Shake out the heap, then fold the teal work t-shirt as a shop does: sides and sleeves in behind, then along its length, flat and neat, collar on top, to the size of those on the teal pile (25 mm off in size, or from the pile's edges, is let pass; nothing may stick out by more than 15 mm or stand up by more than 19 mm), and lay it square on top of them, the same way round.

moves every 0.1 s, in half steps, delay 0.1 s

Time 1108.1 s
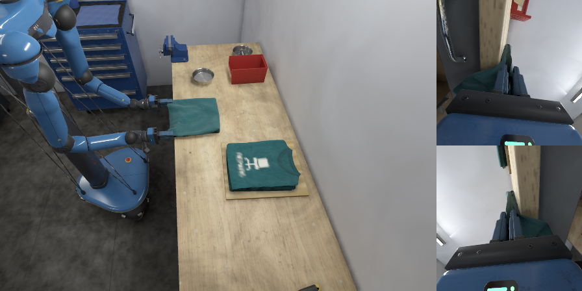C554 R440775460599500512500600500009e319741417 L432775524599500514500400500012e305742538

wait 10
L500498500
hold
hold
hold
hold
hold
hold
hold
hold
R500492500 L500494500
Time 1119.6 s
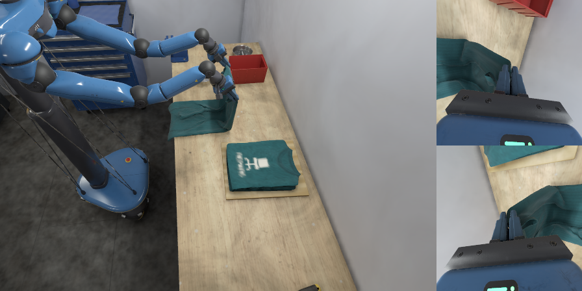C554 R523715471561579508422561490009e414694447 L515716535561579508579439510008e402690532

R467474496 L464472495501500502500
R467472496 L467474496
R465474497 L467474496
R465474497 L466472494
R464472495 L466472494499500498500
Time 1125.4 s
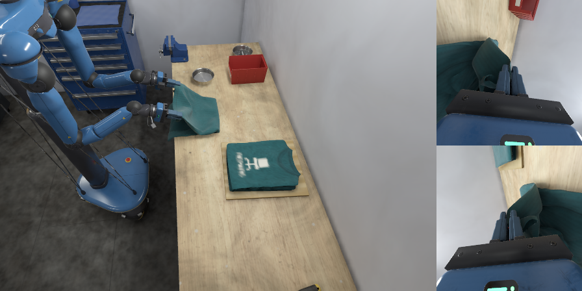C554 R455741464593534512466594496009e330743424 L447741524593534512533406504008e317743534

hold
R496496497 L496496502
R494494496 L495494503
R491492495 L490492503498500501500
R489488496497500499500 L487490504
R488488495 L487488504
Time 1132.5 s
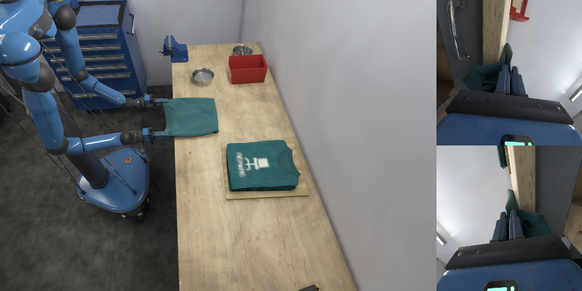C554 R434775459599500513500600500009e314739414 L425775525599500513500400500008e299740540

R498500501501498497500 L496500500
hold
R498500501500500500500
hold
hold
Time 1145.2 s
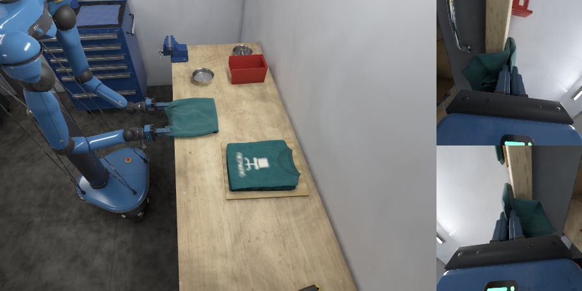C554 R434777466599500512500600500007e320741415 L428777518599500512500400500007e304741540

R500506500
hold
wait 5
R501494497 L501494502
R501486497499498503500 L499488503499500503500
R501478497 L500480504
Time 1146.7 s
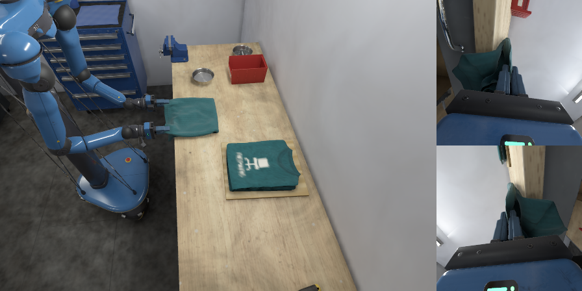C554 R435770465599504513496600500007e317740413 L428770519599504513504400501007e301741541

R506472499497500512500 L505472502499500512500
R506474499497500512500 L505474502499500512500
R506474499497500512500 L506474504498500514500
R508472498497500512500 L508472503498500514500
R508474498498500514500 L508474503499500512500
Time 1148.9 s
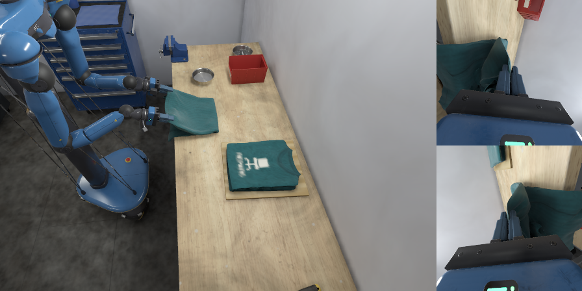C554 R443748465593534512466594496007e320741417 L436748521593534512534406504007e305742538

R529458504498500510500 L529458504499500507500
R529458504498500510500 L529460504500500509500
R530460503500500509500 L531460505500500509500
R532462502498500510500 L533460504498500510500
R534462501499500512500 L533462504499500512500
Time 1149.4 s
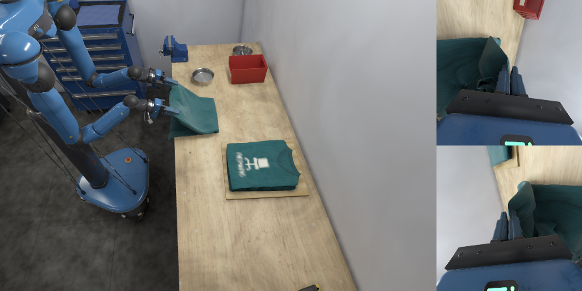C554 R452737466590542512458591495007e332743425 L444737522590542511541409505007e318743534

R535464503499500512500 L534464506499498512500
R538466504497500512500 L535466508497498512500
R538466504497502512500 L537466507497500512500
R538466504499502512500 L538466506499500512500
R538468504499500512500 L538466506499500512500
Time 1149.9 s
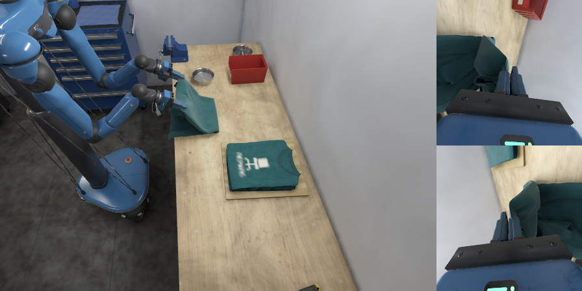C554 R462728467585552510448585493007e349741433 L454728524585552511552415507007e337741530

R539468503499500512500 L538466506499500512500
R539468503499500512500 L538468506499500512500
R540468505499500512500 L540470505499500512500
R540470505499500512500 L540470505499500512500
R540470505499500512500 L538470506497500512500
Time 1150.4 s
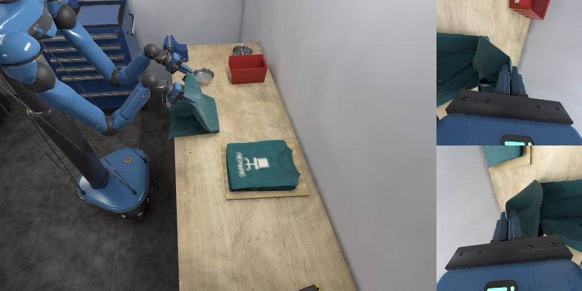C554 R473719468578561510439579493007e368736440 L466719525578561510561421507007e356735528

R540470505499500512500 L541472507499500512500
R540472505498500510500 L541472507499500512500
R542474504498500510500 L540472505498500510500
R542474504499500512500 L542472504498500510500
R543472506499500512500 L543474506499500512500
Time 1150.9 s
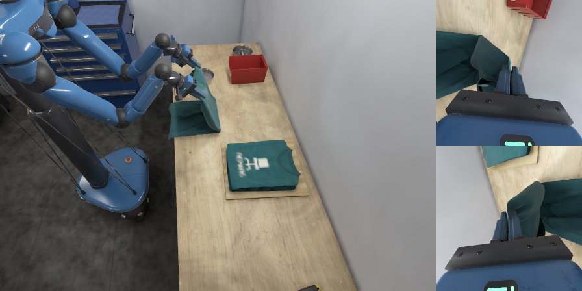C554 R485712470571569509431572491007e385726444 L477712527572569509569428509007e374724528

R543474506498500510500 L543474506499500512500
R543476506498500510500 L543476506498500510500
R543476506498500510500 L542476504499500507500
R545476505500500509500 L543476506499500507500
R543478506499500507500 L543478506499500507500
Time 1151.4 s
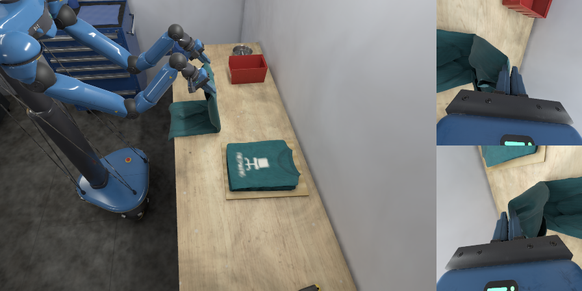C554 R497705471564577508424564490007e400713448 L490705528565576508575435509007e388711528

R533482504498500505500 L536482505499500507500
R523488502500500504500 L524488504
R512492501 L512492501499500503500
hold
hold
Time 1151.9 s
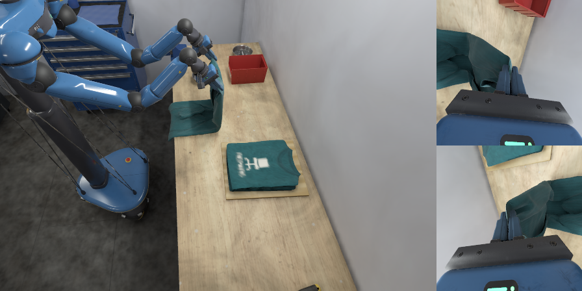C554 R504702472560579508421561490007e407703449 L497702529560579508579439510007e396701529

hold
hold
hold
hold
hold
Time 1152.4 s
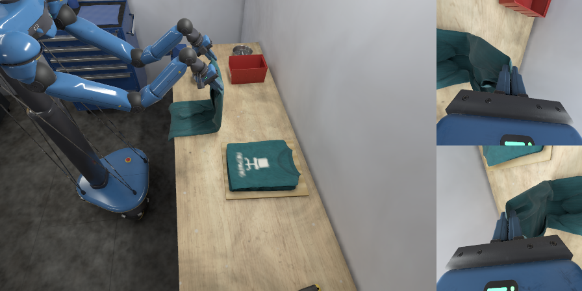C554 R504702472561579508421561490007e407703449 L497702529561579508579439510007e396701529

hold
hold
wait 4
R504506505 L504506500
R507514505499500498500 L507516501501500497500
R499518503500498496500 L500520500502500495500
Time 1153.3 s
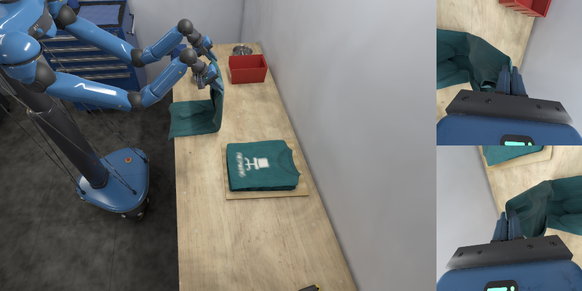C554 R505703473561579508422561490007e407703449 L498703529561579508578439510007e396701529

R487522500501498493500 L486522498501500493500
R472520498500500491500 L471520496500500491500
R460518495500500491500 L461518492500500491500
R455516495502500490500 L454518493502500490500
R455518495502500490500 L455518495503500492500
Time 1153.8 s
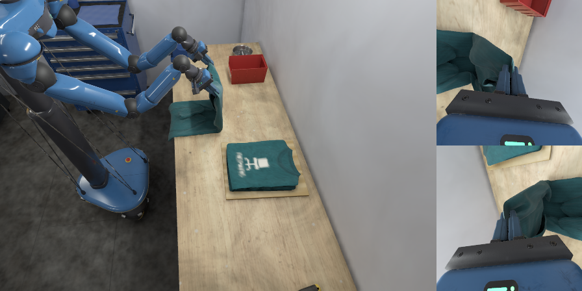C554 R499709472566574509426567490007e400712448 L491709528567574508573433509007e389711528

R458518496500500491500 L460518495501500493500
R462518496502500490500 L463518493500500491500
R465518497502500490500 L466518494501500488500
R464518495502500490500 L466518494501500488500
R464516495502500490500 L464518495502500490500
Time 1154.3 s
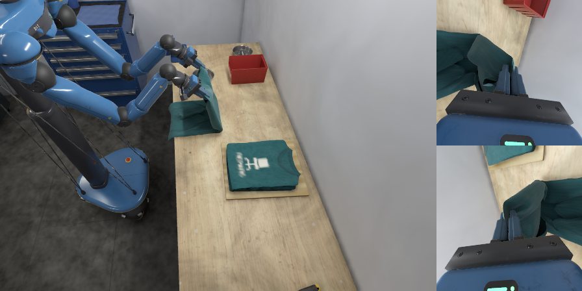C554 R488714471573567510433574491007e388724445 L481714527574567509567426508007e376723528

R464516495501500488500 L462516496502498490500
R464518495501500488500 L464516495501500488500
R465518497502500490500 L466518494501500488500
R465518497502500490500 L464520495502500490500
R465520497501500488500 L464520495502500490500
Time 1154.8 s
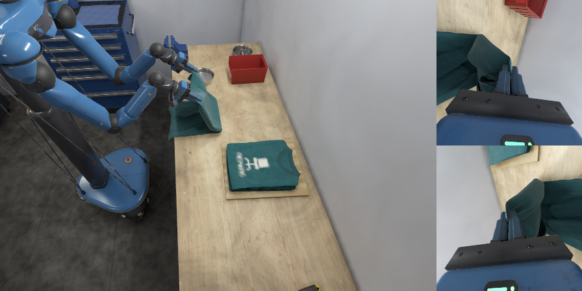C554 R478719470580560511441580492007e374733442 L471719525580559510559419508007e362732528

R464520495501500488500 L466520494501500488500
R464520495502502490500 L466518494501500488500
R465520497502500490500 L464518495502500490500
R465520497501500488500 L466522494502500490500
R467520496501500488500 L467522496501500488500
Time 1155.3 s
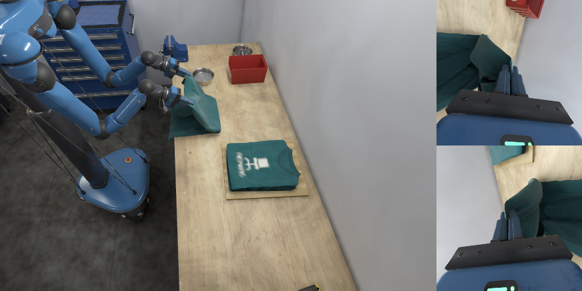C554 R468725469585551511449586493007e359739437 L461724524585551511551414506007e347738529

R467522496501500488500 L467522496501500488500
R467522496501500488500 L466522494502500490500
R465524497502500490500 L466522494502500490500
R467524496502500490500 L469524495501500488500
R468524498501500488500 L469526495501500488500
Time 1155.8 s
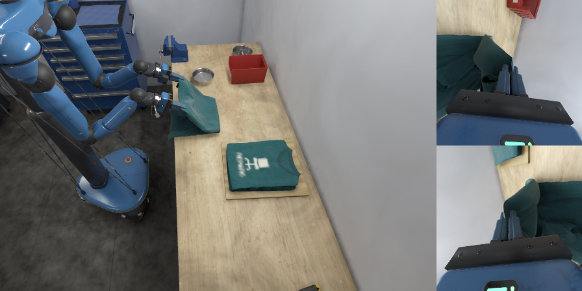C554 R459731468590542512458591495007e344742431 L452731523590542512542409505007e331742531

R470526497501500488500 L469526495502500490500
R470526497502500490500 L471526494502500490500
R472528498502500490500 L472526493501500488500
R475528499501500488500 L473528495501500488500
R474530497499500489500 L476530496502500490500
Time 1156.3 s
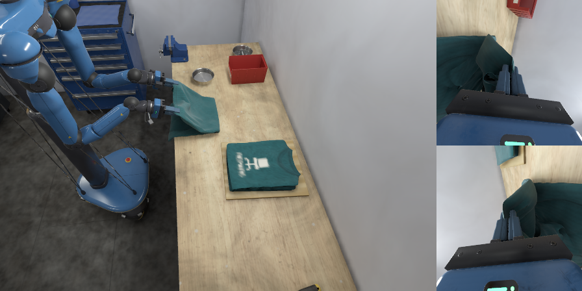C554 R451738467594533512468595496007e330743424 L444738521594532512532405504007e317743534

R474530497502500490500 L475532494502500490500
R477532498502500490500 L478532495501500488500
R478532500501500488500 L478532495501500488500
R479534499501500488500 L479532494501500488500
R479534499502500490500 L479534494502500490500
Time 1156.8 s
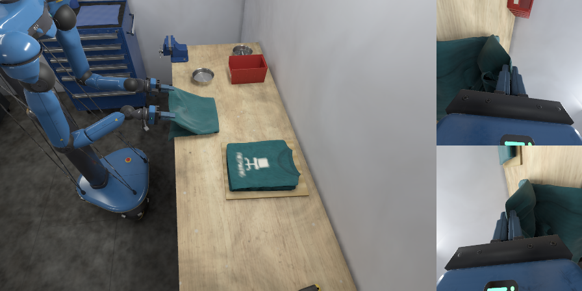C554 R444747467597523512477597497007e321741418 L438747520597522513522403503007e306742538

R484526499501500493500 L485528496501500493500
R488520499501500493500 L489520496501500493500
L495510498
R498502501
hold
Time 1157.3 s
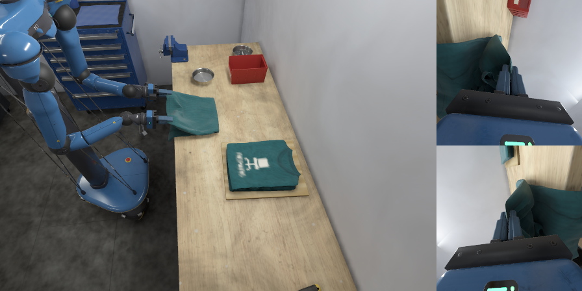C554 R441753467598517513483599498007e318740415 L434753519598517513517401502007e302741540

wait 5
L500498500
R500498500e500510500 Le500510500
Re500520500 L500498500e500520500
Re500526500 Le500526500
Re500528500 Le500528500
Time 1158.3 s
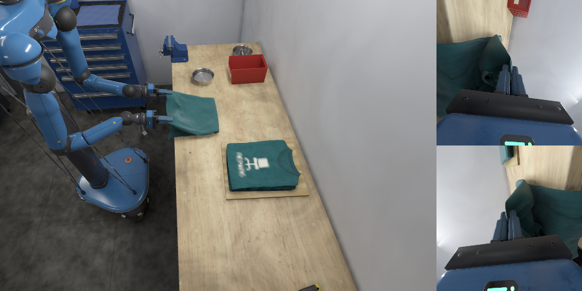C554 R441753467598517513483599498007e318742415 L435753519598517513517401502007e303743540

Re501534502 L500498500e502534499
Re503538501 Le504538498
Re504540503 Le504540498
Re504540503 Le505540497
Re506542504 Le505540497
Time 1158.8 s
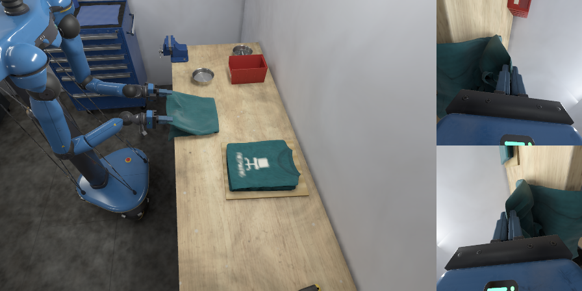C554 R441753467598517513483599498007e318752415 L435753519598517513517401502007e303753540

Re507542505 Le507542496
Re507540505 Le507538496
Re507534505 L500500500e507534496
Re506528504 Le505528497
Re504522503 L500500500e505522497
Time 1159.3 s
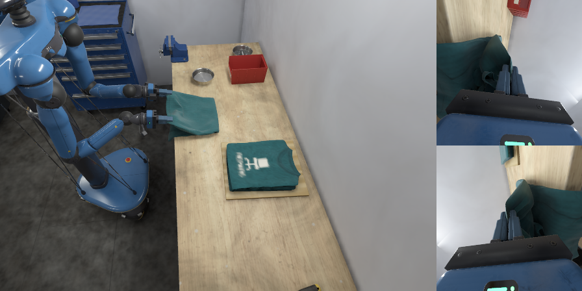C554 R441752467598517513483599498007e320763416 L435753519598517513517401502007e305763539

R500500500 Le504514498
hold
hold
hold
hold
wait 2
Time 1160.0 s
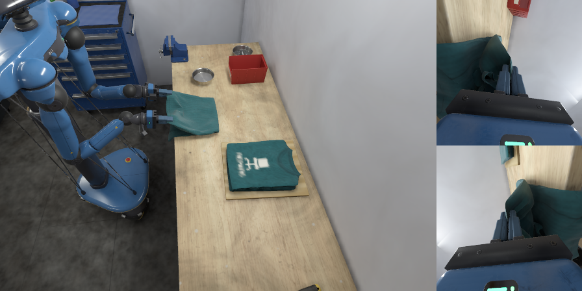C554 R441753467598517513483599498007e320766417 L435753519598517513517401502007e306766538

R506490499499500503500 L505490502499500503500
R513480500500500504500 L513480505498500505500
R522468500499500507500 L521470507499500507500
R530462501497500508500 L529462508500500509500
R532460502498500510500 L531458509498500510500
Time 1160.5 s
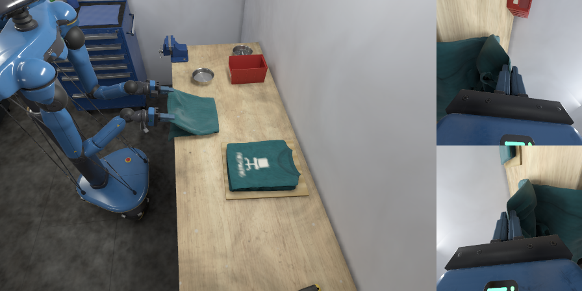C554 R445747467597521512479598497007e325767420 L438748520597521513521402503007e310767536

R532460502500500509500 L533460508498502510500
R534462501500500509500 L533462508498502510500
R537464502498500510500 L535464508498500510500
R538466501498500510500 L537466507500498509500
R539468503499500507500 L539468508499500507500
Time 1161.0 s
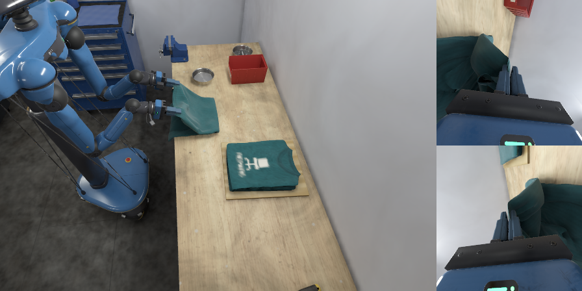C554 R455737467595530512470595496007e341767429 L448737522595530512530405504007e328767531

R541470502499500507500 L540470509499500507500
R541470502499500507500 L540470509499500507500
R544472503500500504500 L543472506499500507500
R544474503500500504500 L544474508
R546474504499500507500 L546474509498500505500
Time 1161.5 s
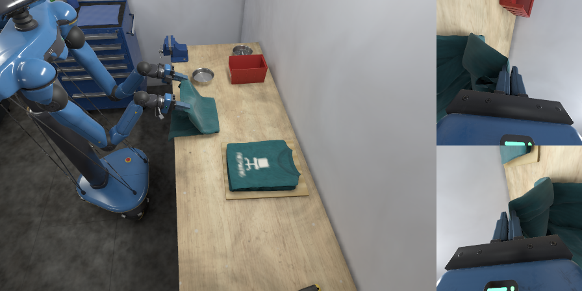C554 R467729468593536512464593495007e358764437 L459729524592537512536407505007e346763528

R546476504499500507500 L546476509499500507500
R538482504500500504500 L538482506
R526488503500500504500 L526488503500500504500
R512492501 L512494501
R502496499
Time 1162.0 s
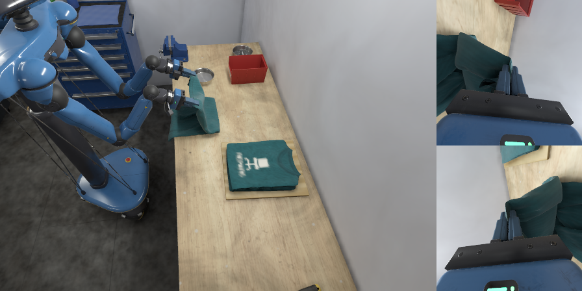C554 R477724469590541512460591495007e372759441 L470724526590541511541409505007e360758527

L498498501
L498498501
hold
hold
hold
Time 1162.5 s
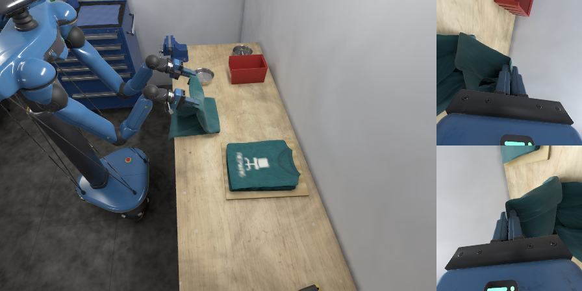C554 R477724469590541512459591495007e373758442 L470724526590541511541409505007e361757527

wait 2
B503500500
B508500500
B513500500
B517500500
B522499500
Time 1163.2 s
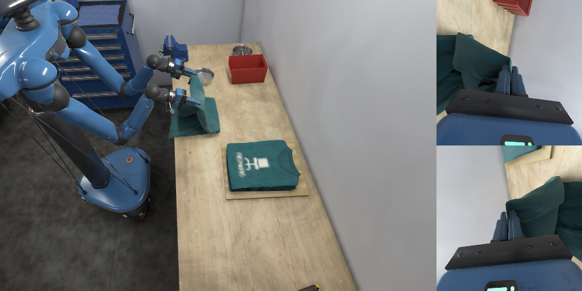C554 R480724470591541512460591495007e378758442 L473724527591541511541409505007e366757528

B525499500
B527500500
B530500500
B533499500
B534499500
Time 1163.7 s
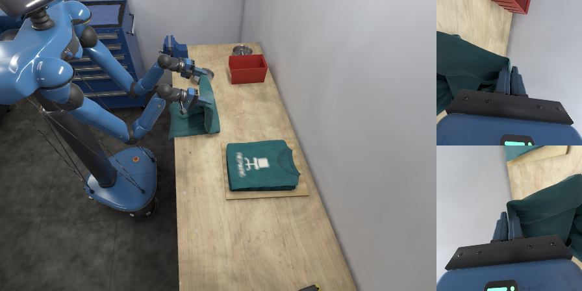C554 R495724472591541512460591495007e393758444 L488724529591541511541409505007e382757530

B535500500
B535500500
B536499500
B535499500
B534499500
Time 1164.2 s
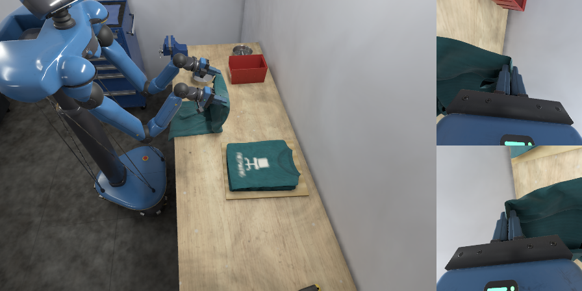C554 R513724474590541512459591495007e409758447 L506724531590541511541409505007e397757532

B532499500
B530500500
B527500500
B524500500
B521499501
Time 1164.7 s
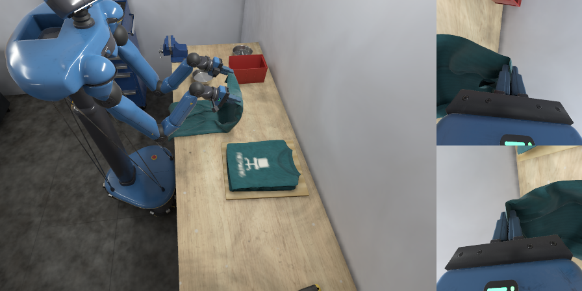C554 R530725476590541512459591495007e426758449 L523725533590541511541409505007e414757535

B517500500
B513500500
B508500500
B504499500
hold
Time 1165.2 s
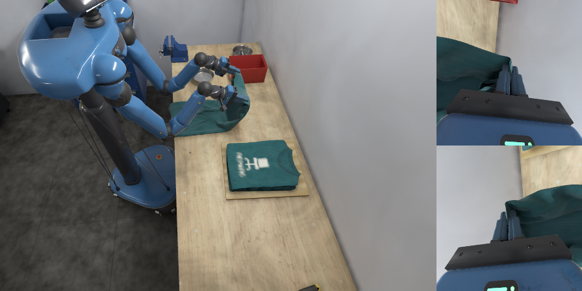C554 R539725478590541512459591495007e435758450 L532725535590541511541409505007e423757536

hold
hold
hold
hold
hold
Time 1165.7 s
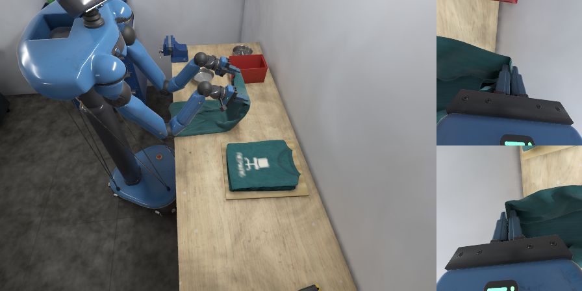C554 R539724477590541512460591495007e435758450 L531724534590541511541409505007e423757536

hold
hold
R507506501 L507506501
R516516501499500503500 L517514503499500503500
R527524500500500504500 L527524505498500505500
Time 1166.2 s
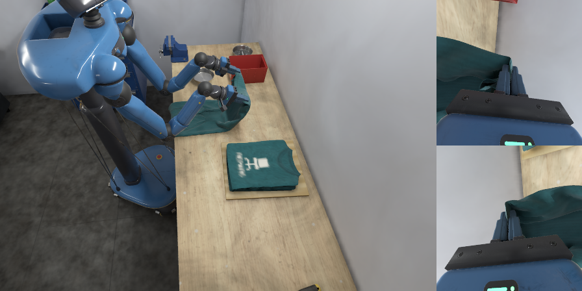C554 R539725477590541512459591495007e435758450 L532725534590541511541409505007e423757536

R534530501501500506500 L533532504499500507500
R537534502499500507500 L535534503501500506500
R535536503498500505500 L535534503500500504500
R532536502498500505500 L533536504498500505500
R532534502499500507500 L531534505499500507500
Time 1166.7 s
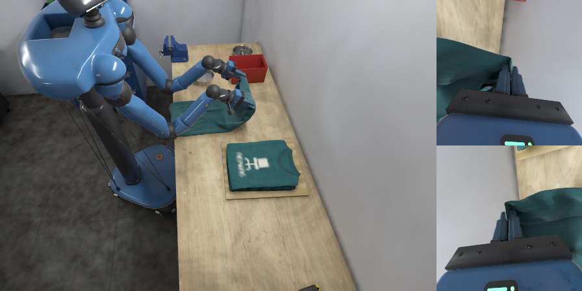C554 R548734478588546512454589494007e438757450 L541734536588546511546411506007e426755536

R532536502499500507500 L531534505499500507500
R530538503499500507500 L531538505499500507500
R530538503499500507500 L530538503499500507500
R531536505499500507500 L529538504499500507500
R529538504500500509500 L529538504499500507500
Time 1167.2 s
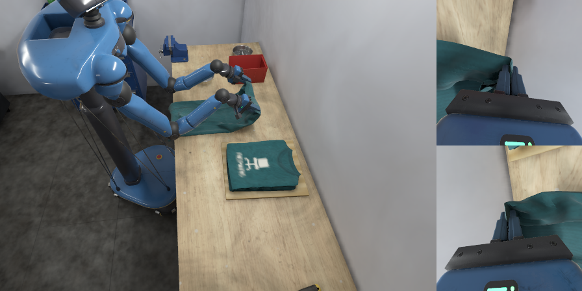C554 R558744479585552511449586493007e443754450 L550744537585552511552415507007e431753537

R529538504500500509500 L529538504500500509500
R528540502498500510500 L529540504500500509500
R528540502497500508500 L528542502498500510500
R526542503499500507500 L524542504498500510500
R522542505500500509500 L522542505499500507500
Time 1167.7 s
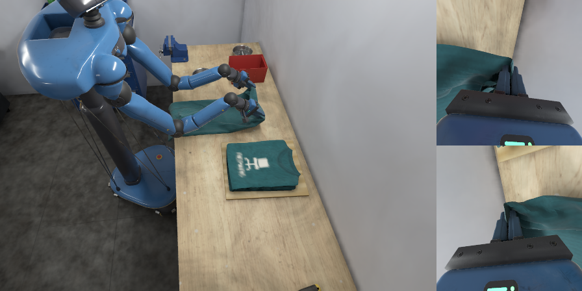C554 R566755480580559510442581492007e448751451 L558755538580559510559419508007e437749537

R520542504500500509500 L521542503499500507500
R519544502500500509500 L521542501498500510500
R519546502499500507500 L519544502498500510500
R519544502499500507500 L517546503499500507500
R514536502499500507500 L512536501499500507500
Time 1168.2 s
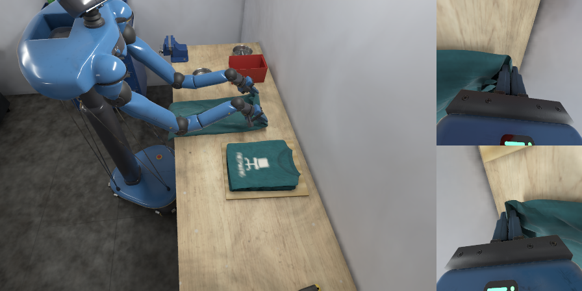C554 R572768481575565510435576492007e453747452 L565768539575566510565425509007e442744538

R507526501498500505500 L507524501
R502512499 L504512500
R500502500
hold
hold
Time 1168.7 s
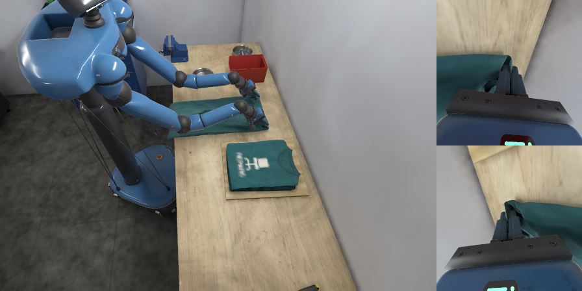C554 R574774481573568509432573491007e456745453 L567774539573568509567427509007e445742538

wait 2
R502500499
hold
L502500499
hold
L500498500
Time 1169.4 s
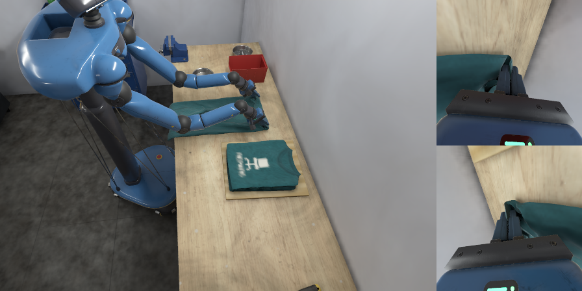C554 R574774481573568509432573491007e456744453 L567774539573568509567427509007e445742538

hold
hold
hold
R500500500500502500516 L500500500501500502515
R500502500
hold
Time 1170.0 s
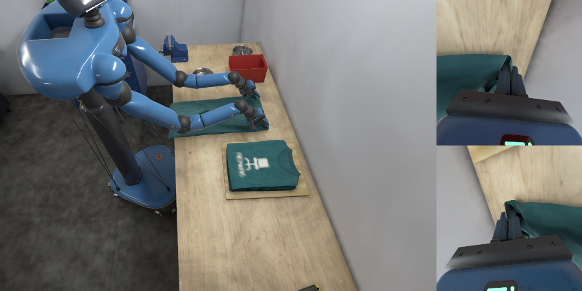C554 R574774481573568509432573492007e456744453 L567774539572568509568427509007e445742538

hold
R502500499
R503500501 L502500499
R510498502 L509500500499500498500
R516498501501500497500 L516500501
